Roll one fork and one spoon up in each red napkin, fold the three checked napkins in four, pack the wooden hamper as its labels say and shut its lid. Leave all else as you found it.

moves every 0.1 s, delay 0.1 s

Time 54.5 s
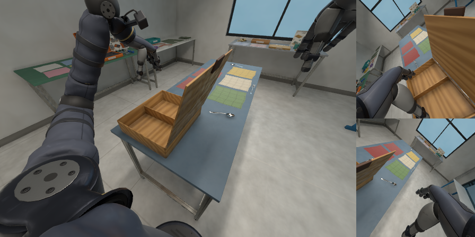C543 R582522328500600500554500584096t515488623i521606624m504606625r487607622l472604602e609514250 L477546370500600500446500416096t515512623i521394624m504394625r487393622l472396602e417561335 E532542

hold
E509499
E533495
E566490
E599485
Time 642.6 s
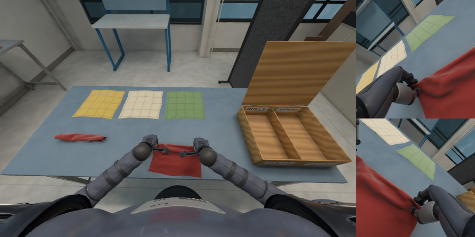C555 R531668316500600500502500600000t517544622i521559625m504558625r488554622l472555609e598623245 L470668321500600500498500400000t516455622i521441625m504442624r487445622l473443610e410623242 E500554

R501491514 L499490510l500501500
R501495508 L500494506t501489496r500501500
R501498503
Li500511497
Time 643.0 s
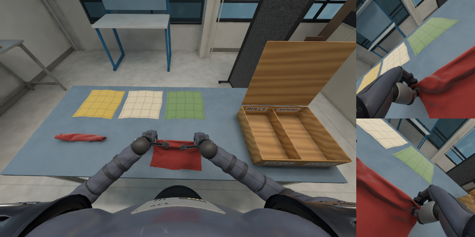C555 R531664321500600500502500600000t516544622i521558625m504558625r488553622l472555609e597622249 L470664325500600500498500400000t516455622i521441625m504443624r487446622l473444610e411623245 E500554

Li500511496m500503498r500501500
Lt501489495i499512496l500501500
Lm501503499
hold
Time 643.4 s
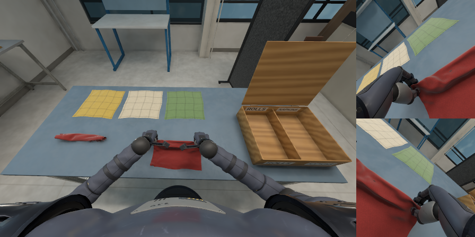C555 R532664321500600500502500600000t516544622i521558625m504558625r488553622l472555609e597622249 L470664325500600500498500400000t516454622i522441626m504444624r487447622l473445610e411623245 E500554

hold
R500495504 L500495503m500503499
R500491509 L500490508
R500488513 L500486512
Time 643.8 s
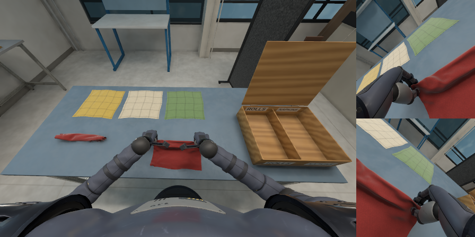C555 R532663322500600500502500600000t516544622i521558625m504558625r488553622l472555609e597622250 L470663325500600500498500400000t516455622i521441626m504444624r487447622l472445610e411623246 E500554

R500486515 L499485513
R500484516e498497518 L500483514
R500482517 L500482515
R500481518 L500481516
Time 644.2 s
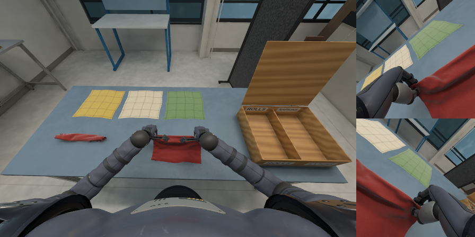C555 R532658327500600500502500600000t516544622i521558625m504558625r488553622l472555609e596622256 L470658330500600500498500400000t516455622i521441626m504444624r487447622l472445610e412623251 E500554

R500480519 L500480517
R500480519 L500480517
R500480518 L500480517
R500481517 L500481516
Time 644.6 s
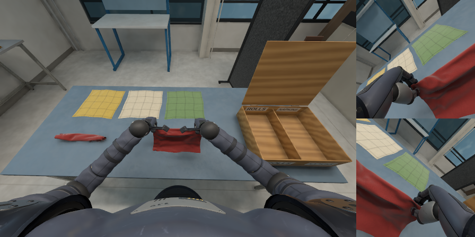C555 R532649336500600500502500600000t516544622i521558625m504558625r488553622l472555609e594620263 L470649338500600500498500400000t516455622i521441626m504444624r487447622l472445610e414622259 E500554

R501481517 L500482515
R501482516 L500483515e502494518
R500484514 L500484514
R500486512 L500486512
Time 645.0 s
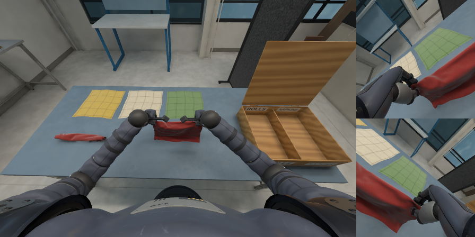C555 R532642343500600500502500600000t516544622i521558625m504558625r488553622l472555609e592618271 L470642344500600500498500400000t516455622i521441626m504444624r487447622l472445610e416620267 E500554

R500488509 L500489509
R500493505 L500493505
R500498501 L500499501
R500504497499500500500 L500505497499500500500
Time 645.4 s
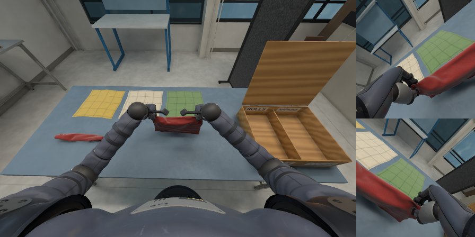C555 R532636347500600500502500600000t516544622i521558625m504558625r488553622l472555609e591616275 L470636349500600500498500400000t516455622i521441626m504444624r487447622l472445610e417619271 E500554

R500509494498500500500 L500509494498500500500
R500513493498500500500 L500513492498500500500
R500515492497500500500 L500515491497500500500
R501517490496500500500 L500516490497500500500
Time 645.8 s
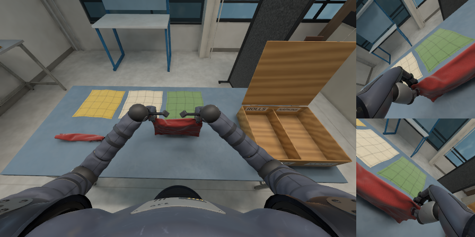C555 R532640345500600498502502600000t516544622i521558625m504558625r488553622l472555609e591617273 L470640347500600498498498400000t516455622i521441626m504444624r487447622l472445610e417620269 E500554

R500518488496500500500 L500517489497500500500
R500518487496500500500 L499518487495500500500
R500518486495500500500e503502493 L499518486494500500500
R500519485494500500500e503502493 L500519485494500500500
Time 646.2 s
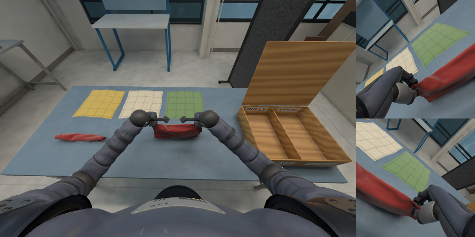C555 R532646341500600493502507600000t516544622i521558625m504558625r488553622l472555609e591619269 L471646343500600493498493400000t515455622i521441626m504444624r487447622l472445610e416621265 E500554

R500519484494500500500e502503491 L500519484494500500500
R500519482494500500500 L500519483494500500500
R500518482494500500500 L500519482494500500500
R500518482493500500500 L500518481493500500500
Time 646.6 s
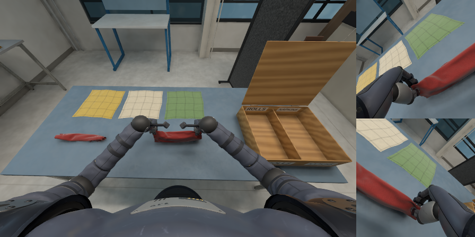C555 R532655334500599484502516599000t516544622i521558625m504558625r488553622l472555609e592620265 L470655336500599484498484401000t515455622i521441626m504444624r487447622l472445610e416622261 E500554

R500517482493500500500 L499517482493500500500
R499517481493500500500 L499517482493500500500
R500516482493500500500 L500516482493500500500
R500514483493500500500 L500514483494500501500
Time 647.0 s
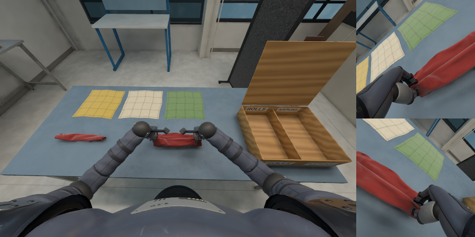C555 R532663325499596473502527596000t516543622i521558625m504558625r488553622l472555609e592622261 L470663326500596473498473404000t515455622i521441626m504444624r487447622l472445610e415624257 E500554

R500513484494500500500 L500513484494500500500
R500512486494500500500 L500511486494500500500
R500510488494500500500 L500510487493500500500
R500508489494500500500 L500509489494500500500
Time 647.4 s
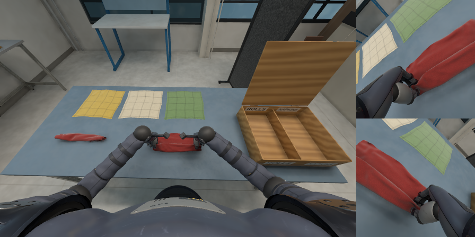C555 R531669318499593464502536593000t516543622i521558625m504558625r488553622l472555609e592623258 L470669319499593464498464407000t515455622i521441626m504444624r487447622l472445610e416624254 E500554

R500507491495500500500 L500507492495500500500
R500504495497500500500 L500504495
hold
hold
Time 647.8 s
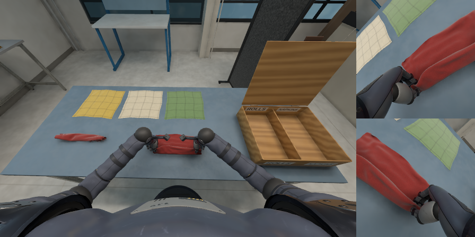C555 R531672314499591458502542591000t516543622i521558625m504558625r488553622l472555609e591623257 L470672315499591458498458409000t515455622i521441626m504444624r487447622l472445610e416625253 E500554

Rl501499500
Lt501489496
R500502501497500500500t500509497i499491497 L500502501497500500500t501490496i499510496m500502499
R500504501495500500500t500508497i499492497m501496499 L500504501495500500500t501491496
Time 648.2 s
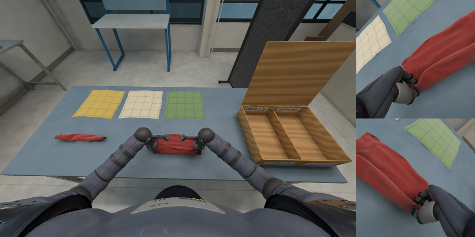C555 R531672314499591458502542591000t516543622i521558625m504558625r488553622l473555609e591623258 L470672315499591458498458409000t515455622i521441626m504444624r487447622l472445610e416625253 E500554

R500502501496500500500t500503498i500495498m501499499r500503500l499503500 L500502501496500500500t501497499i500506498m500499500r500497500l500497500
R500499500t499495501i500500499m500502500r500506500l499507500 L500498500t500505501i500502499m500498500r500495500l500494500
R500494501502500500500t499482502i500512500m500512500r500514500l499516500 L500494500501500500500t500520502i500491500m500488501r500489500l500485500
R500490501504500500500t499488502i500506501m500505501r500508500l500507500 L500490501504500500500t500512502i500497500m500497501r500494500l500494500
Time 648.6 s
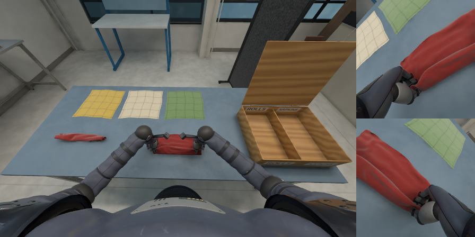C555 R531673314499588453502547588002t516542622i521557625m504558625r488556622l472558609e590623259 L470672315499588453498453412000t515456622i521442625m504442625r487445621l472442610e417625255 E500554

R500486502505500500500t500485501i500511501m500510501r500512500l501511500 L500486502506500500500t500515501i500490500m500491500r500490500l500490499
R500484502506500500500t500495500i500503500m500502500r500504500l501504500 L500484503506500500500t500505500i500497500m500498500r500495500l500497499e493497500
R500482504507500500500t500491500i500509500m500509500r500509500l501510500 L500483504507500500500t500511500i500490500m500490500r500489500l500489500
R500483505508500500500t500498500i500502500m500502500r500502500l500502500 L500482505508500500500t500503500i500498500m500497500r500496500l500497500
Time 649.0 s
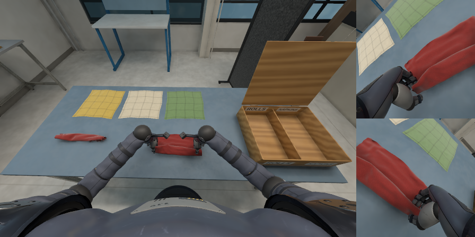C555 R531667315499592460502540592029t515525624i521569626m504569626r488569622l472571609e592623259 L470667317499592460498460408025t515473624i521433625m504433625r487433622l472431609e415624255 E500554

R500487507509500500500t500494500i500506500m500506500r500507500l500506500 L501487507509500500500t500508500i500492500m500492500r500492500l500492500
R500494508510500500500t500497500i500503500m500503500r500503500l500503500 L500494509510500500500t500503500i500497500m500497500r500497500l500498500
R501498511511500500500t500495500i500505500m500505500r500505500l500505500e506498498 L500499511510500500500t500506500i500494500m500494500r500495500l500495500
R501500513511500500500e506497499 L501500513510500500500t500503500i500497500m500497500
